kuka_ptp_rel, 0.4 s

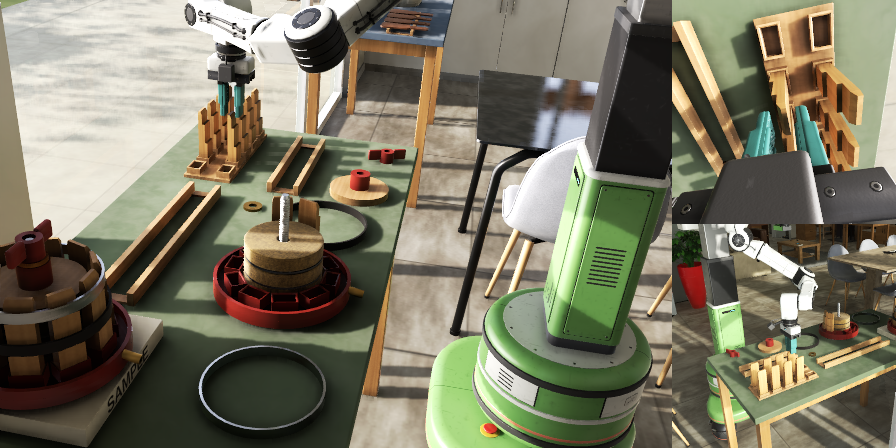R joints -55 57 91 94 -57 -91 -129, 774 -2 141, 0 -1 -100, 100 0 0, 24. Torso joints 582. Base. Camera 290 1507 692, 13 -88 -47, -98 -18 7

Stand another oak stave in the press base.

PTP_REL {A1 -0.04, A2 -1.18, A3 0.67, A4 -1.45, A5 1.22, A6 1.29, A7 0.88}
